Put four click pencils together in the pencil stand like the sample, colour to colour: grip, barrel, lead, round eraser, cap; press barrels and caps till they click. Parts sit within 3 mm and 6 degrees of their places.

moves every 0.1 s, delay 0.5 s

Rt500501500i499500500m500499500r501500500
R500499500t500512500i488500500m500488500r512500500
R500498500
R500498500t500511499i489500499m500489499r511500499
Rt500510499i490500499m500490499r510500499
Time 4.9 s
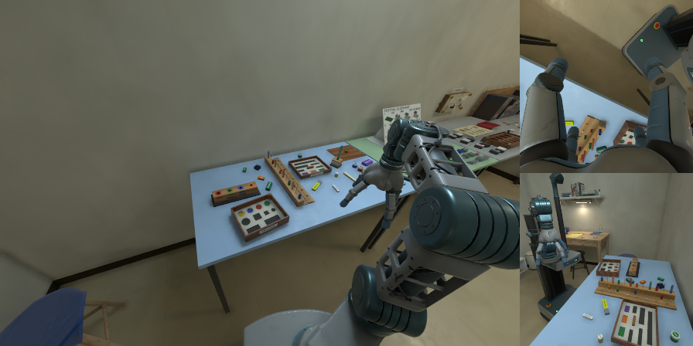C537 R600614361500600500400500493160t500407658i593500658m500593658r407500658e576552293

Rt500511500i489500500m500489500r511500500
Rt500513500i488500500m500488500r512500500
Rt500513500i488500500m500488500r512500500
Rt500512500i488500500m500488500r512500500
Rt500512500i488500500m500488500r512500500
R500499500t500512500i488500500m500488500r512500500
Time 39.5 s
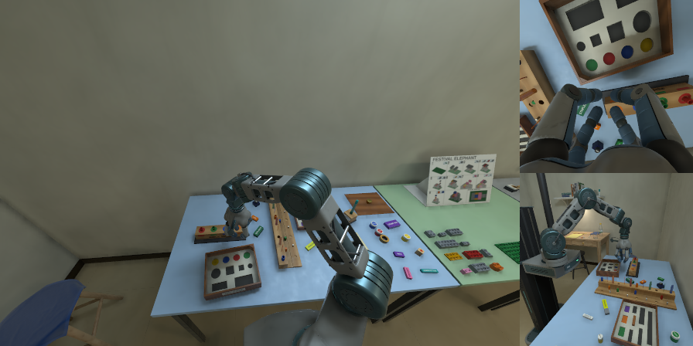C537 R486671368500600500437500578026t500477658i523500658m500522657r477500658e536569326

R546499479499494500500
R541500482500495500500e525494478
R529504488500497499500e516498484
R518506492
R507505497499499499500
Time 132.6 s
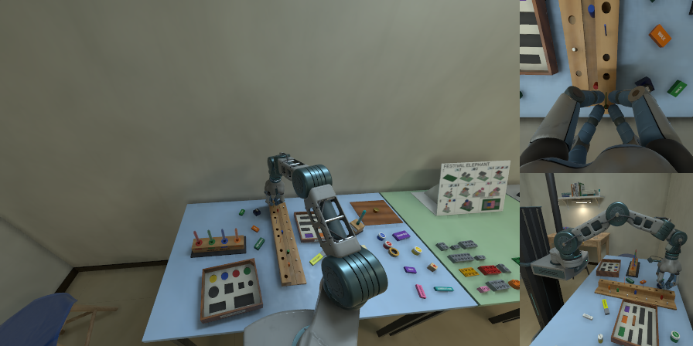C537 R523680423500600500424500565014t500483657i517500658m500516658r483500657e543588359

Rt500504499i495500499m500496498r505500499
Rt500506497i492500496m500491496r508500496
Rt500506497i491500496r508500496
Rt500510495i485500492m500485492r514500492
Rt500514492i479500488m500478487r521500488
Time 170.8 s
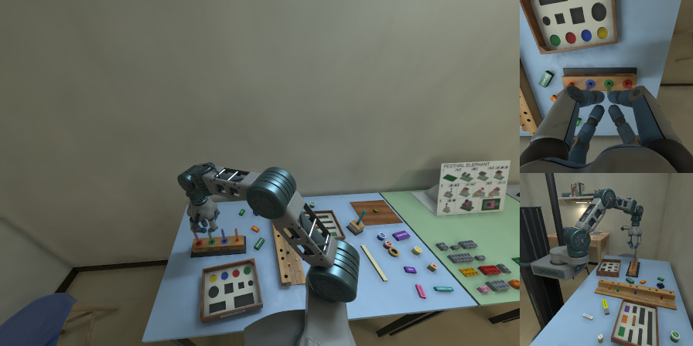C537 R454655364499600501424499565017t500482657i518500657m500518658r482500657e517569328

R554516493
R554516493
R554515492
R554515492
R553516492e526498489
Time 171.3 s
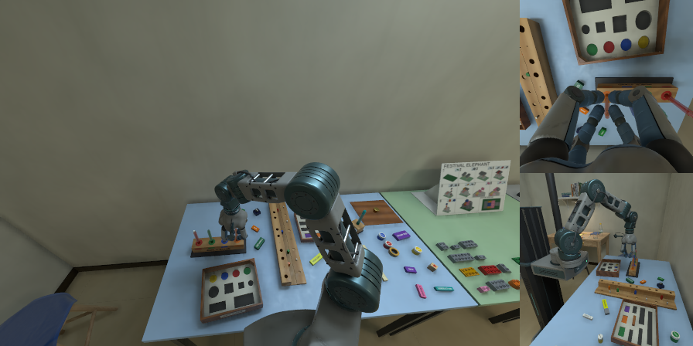C537 R483664359500600500424499565017t500482657i518500657m500518658r482500657e537563322

R554516493e525500490
R554516492e525499489
R553516492
R548518493
R541519495
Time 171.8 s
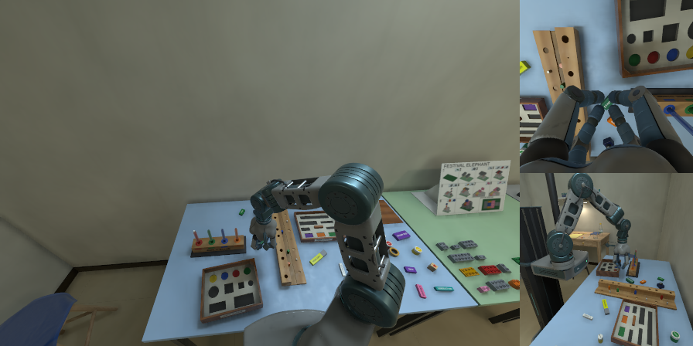C537 R512672355500600500424500565017t500482657i518500657m500518658r482500657e552560316

R527519497
R514516498
R505509499
hold
R500500500
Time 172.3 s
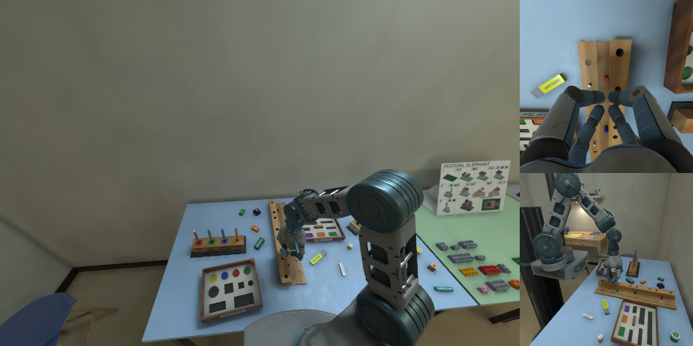C537 R539681352500600500424500565017t500482657i518500657m500518658r482500657e563560313

hold
hold
hold
hold
hold
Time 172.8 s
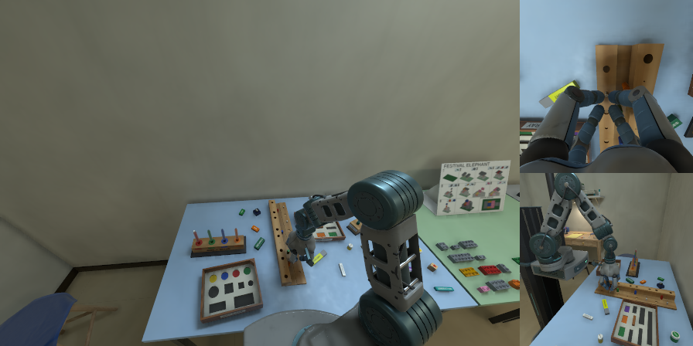C537 R545687351500600500424500565017t500482657i518500657m500518658r482500657e563562315

hold
R500509499
R500517499
R500518500
R500514500
R500508500
R500503500
hold
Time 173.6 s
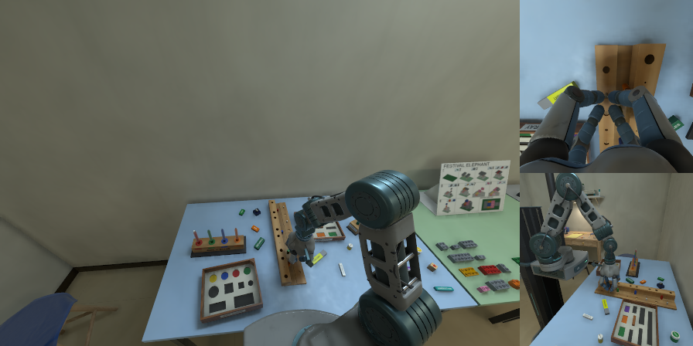C537 R545691350500600500424500565017t500482657i518500657m500518658r482500657e562563318

hold
Rt500504500i496500500m500495500r505500500
hold
Rt500505500i496500500m500495500r505500500
Rt500505500i496500500m500494500r505500500
Rt500505500i496500500m500494500r505500500
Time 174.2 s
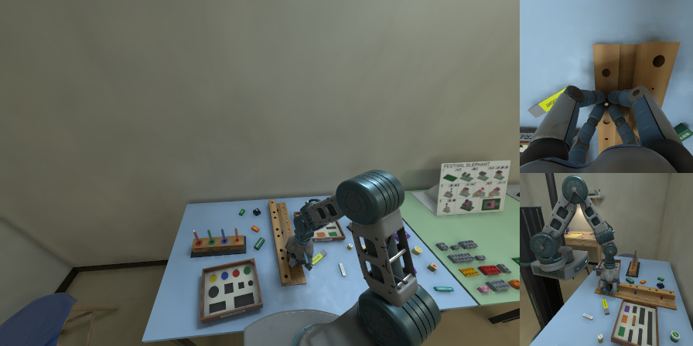C537 R545694351500600500424500565017t500482657i518500657m500518658r482500657e560565321

Rt500505500i496500500m500494500r505500500
Rt500500499i495500500m500499499r506500500
Rt500502499i499500499m500497498r502500499
Rt500505497i495500497m500492496r506500496
Rt500507497i492500495m500488494r509500494
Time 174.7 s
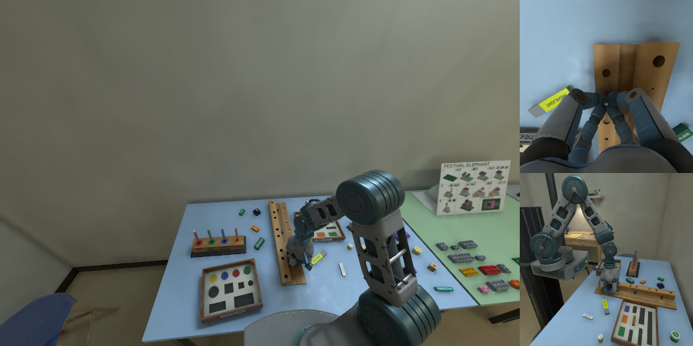C537 R545694350500600500424500565005t500488658i513500657m500512658r488500658e560565320

Rm500489495
hold
Rr508500496
hold
hold
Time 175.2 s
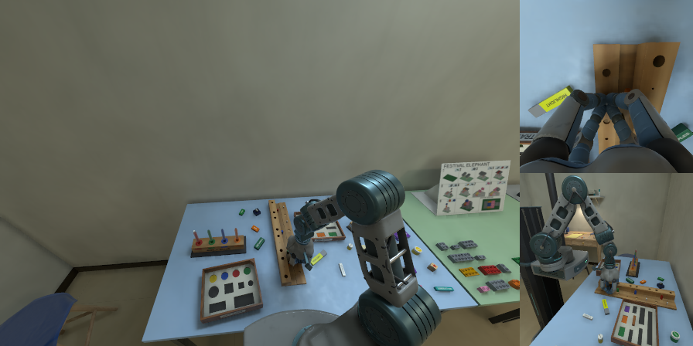C537 R545694350500600500424500565002t500489657i511500657m500511658r490500658e560565320

hold
R498488501
R493476501
R480468503
R466467506
R455471509
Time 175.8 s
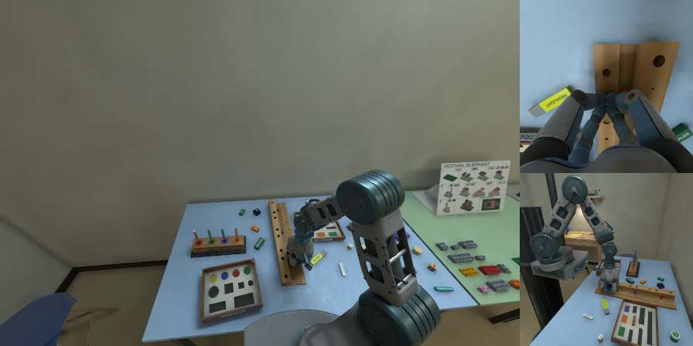C537 R545694350500600500424500565002t500490657i511500657m500511658r490500658e560565320

R450476509
R449479509
R448480510e479505506
R448482510
R449482509
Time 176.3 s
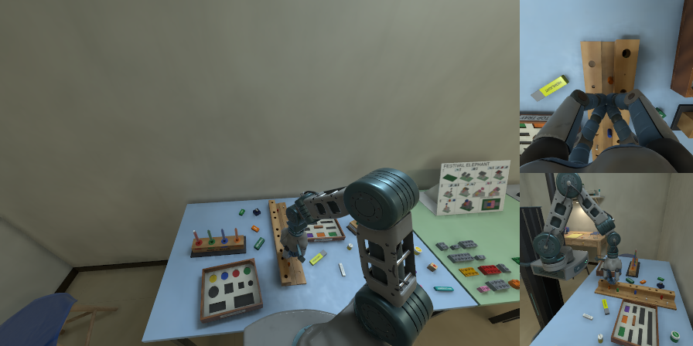C537 R532679353500600500424500565002t500490657i511500657m500511658r490500658e559560314

R448482510
R448482510
R448482509
R448482509
R448482509
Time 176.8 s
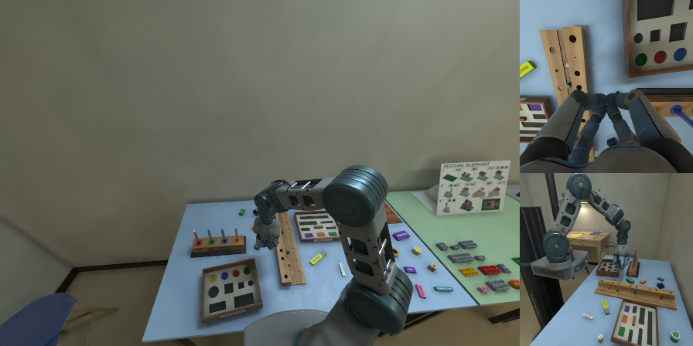C537 R504669358500600500424500565002t500490657i511500657m500511658r490500658e547561318

R448482509
R448482509
R449482509
R452486509
R458491508
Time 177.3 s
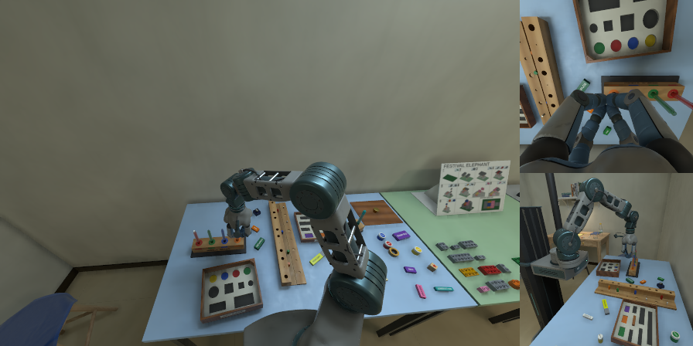C537 R477659363500600500424500565002t500490657i511500657m500511658r490500658e531565325

R470501505e476515507
R483508503
R494507501
hold
hold
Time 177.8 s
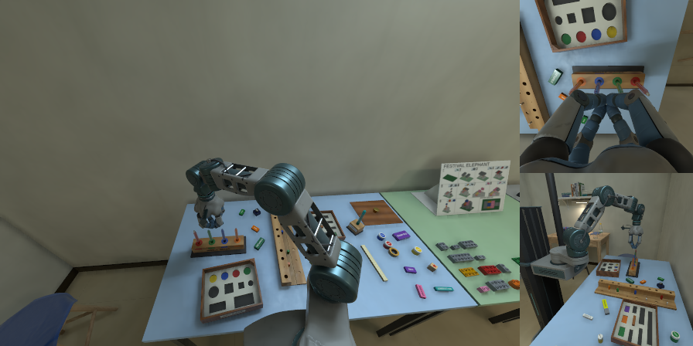C537 R451651368500600500424501565002t500490657i511500657m500511658r490500658e511570331

hold
hold
hold
hold
hold
